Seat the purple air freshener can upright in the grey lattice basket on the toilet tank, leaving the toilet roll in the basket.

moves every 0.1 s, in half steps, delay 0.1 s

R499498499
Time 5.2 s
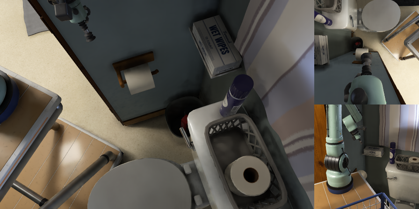C569 R448619336523590462414501450040e381509321

R503500497499496499500
R511506494496492499500
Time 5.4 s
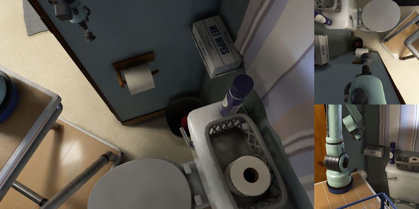C569 R448619336523589462414500449040e381509321

R524514487493484499500
R535520479490478496500
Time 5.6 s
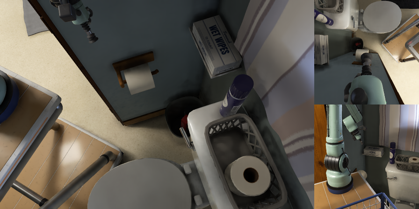C569 R450621335525589461416500446040e382509322

R544524473487474493500
R549526470484470493500
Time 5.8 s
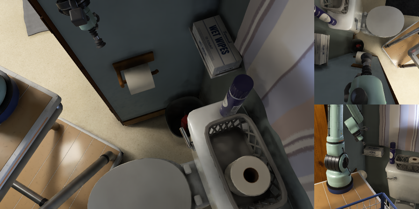C569 R455623333530586460422499438040e386510322

R551526469482468493500
R551524469482468493500
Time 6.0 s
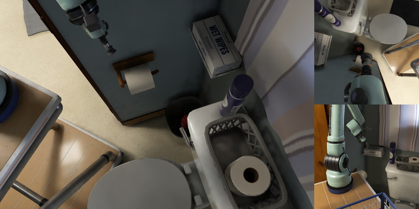C569 R461626329537583458429496429040e391511324

R551524472482468493500
R551522472482468493500
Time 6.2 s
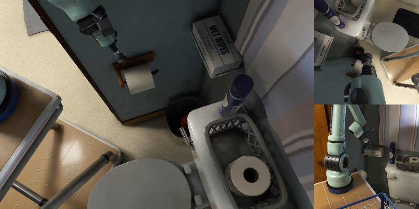C569 R467630326544579458438493422040e396513325

R551522472482468493500
R552522473483468492500
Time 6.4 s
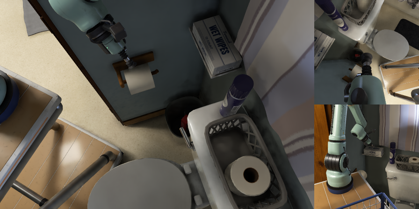C569 R473632323551575458448488415040e401515327

R552520476483468492500
R551520477482468493500
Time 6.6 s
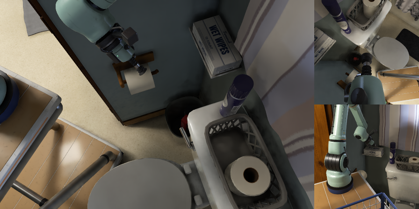C569 R479635320558571460459484410040e406518330

R551520480484466493500e547526507
R554520483484466493500
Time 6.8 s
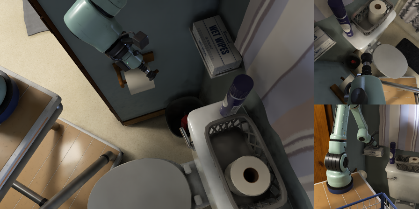C569 R485638318564567463470478407040e411521332

R554520483484466493500
R552522487486466494500
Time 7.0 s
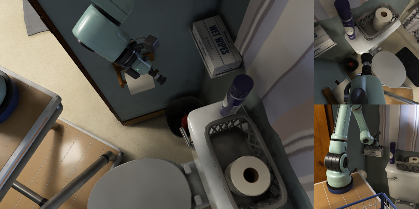C569 R491640316570564468482473405040e416524332

R551524491487466496500
R551526494487466496500
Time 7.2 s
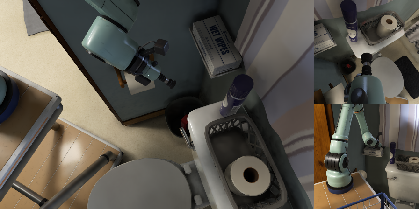C569 R497643315575562475494469405040e422527331

R549526496489464497500
R547528499489464497500
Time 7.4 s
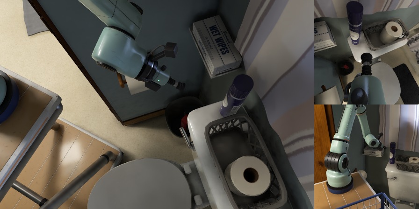C569 R503647314578560482506464407040e427531329

R544532501490464499500
R541534507489464500500
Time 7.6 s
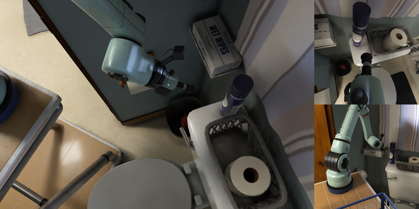C569 R508650314580559490518460410040e431534326

R535532507490466501500
R528532506493470501500
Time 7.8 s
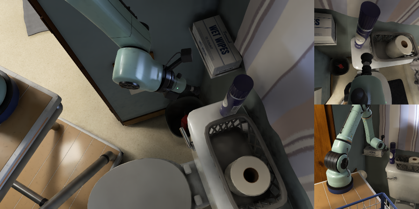C569 R513654315580560498531456415040e436538323

R521526504496476501500
R511518506497484500500
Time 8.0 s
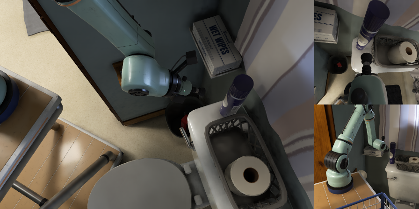C569 R516658316579560505540455420040e439541319

R504506501497492500500
R500500500500496500500
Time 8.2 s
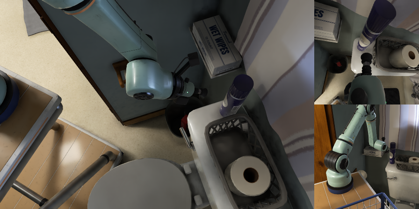C569 R517660316579561508544454423040e441544317

hold
hold
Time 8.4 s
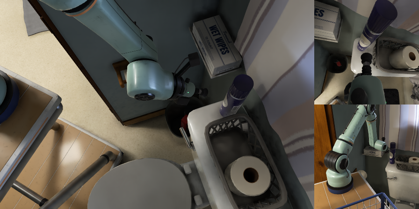C569 R518660316579561509545454423040e442544317

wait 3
R496494499
hold
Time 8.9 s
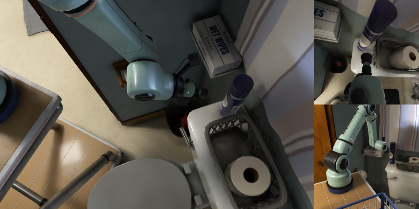C569 R518660316579561509545454423040e442544316

hold
hold
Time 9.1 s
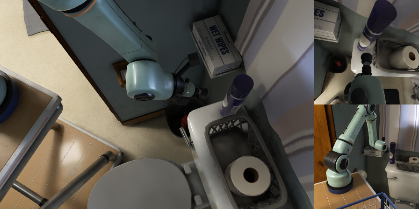C569 R518660316579561509545454423040e441544316

R501502499500500492500
R507508499501500482500
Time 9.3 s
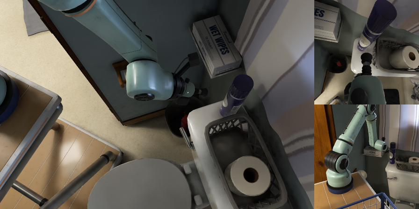C569 R518660316579560509544454423040e441544316

R514512500503500475500
R520516500504500467500
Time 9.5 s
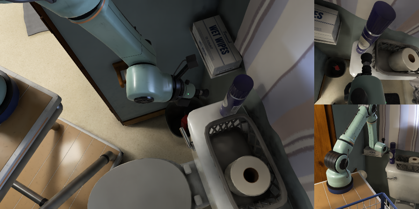C569 R519661316584553510540451423040e443546315

R523518500504500462500
R524518499504502462460
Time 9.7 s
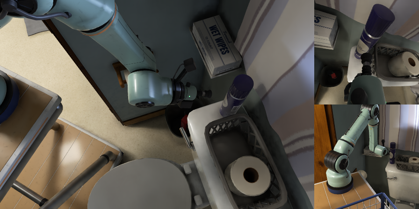C569 R522664316590542511534447422040e447551314

R525514500504502462500
R527512501504500462500e537574497
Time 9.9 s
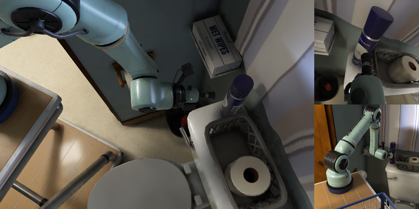C569 R525666316595529510525444421040e452559312

R527508501504500462500
R527504501504500465500
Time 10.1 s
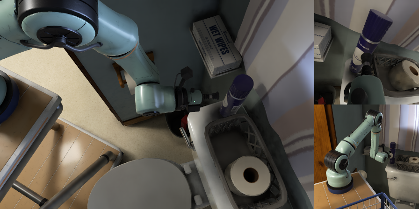C569 R528667316598515511517442420000e456567312

R524502501503500477500
R521500501501500487500
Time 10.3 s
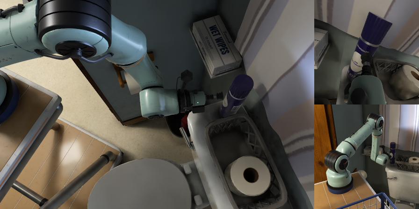C569 R532668317599503511510442419000e459574311

R517496503
R513498501
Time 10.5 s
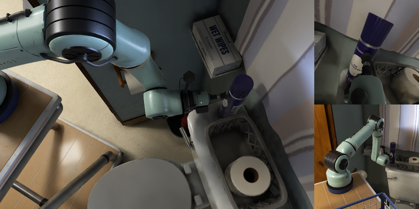C569 R534668317599499511508442419000e460577311

hold
hold
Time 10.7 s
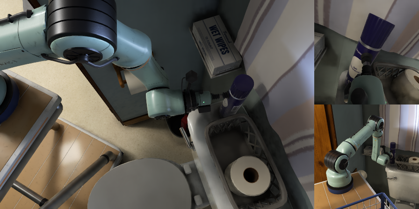C569 R535668317599499511508442419000e461578311

R499480499
R500460500
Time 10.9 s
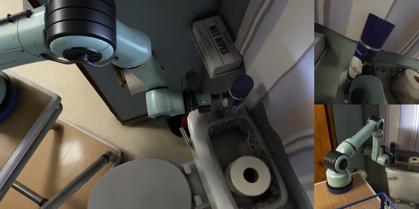C569 R535668317599499511508442419000e461578311

R500434500
R499414499
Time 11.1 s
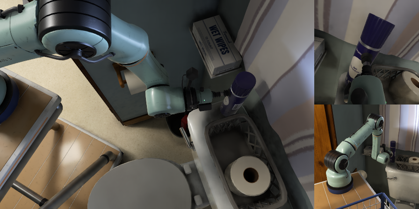C569 R535663317599500511508442419000e459574311

R499400496501504499500
R497398492501508499500e456420510
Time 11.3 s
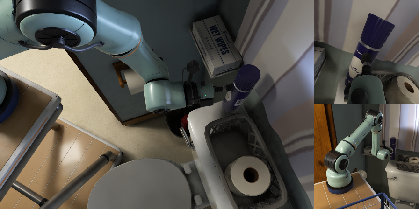C569 R535653317599500510508442419000e456566311

R496406470499510499500
R493422445499512499500
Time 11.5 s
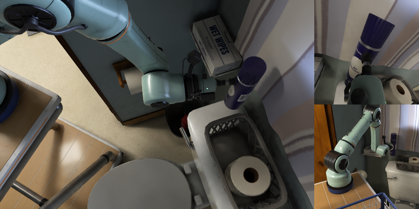C569 R535642316600499507505442419000e451557312

R491454418501512499500
R490482405501512499500
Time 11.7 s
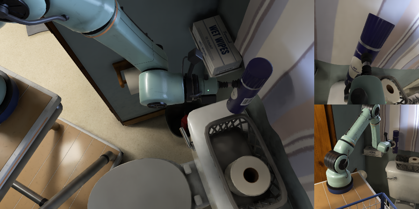C569 R534634308600499502501442419000e447550311

R490500405500512500500
R490508417500512500500
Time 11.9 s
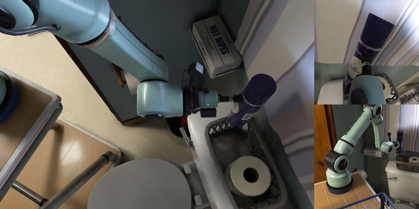C569 R533634298600499498498442418000e445549306

R493516442
R496520470
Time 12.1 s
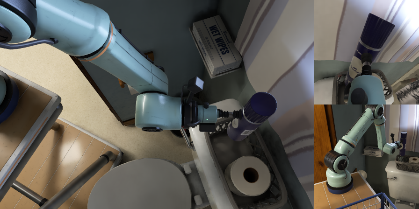C569 R532635289600499494494442419000e445550302

R499512487
hold
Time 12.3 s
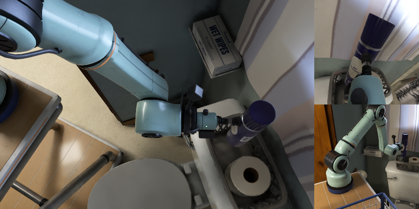C569 R532638287600499494494442419000e446552300

hold
hold
R499512499
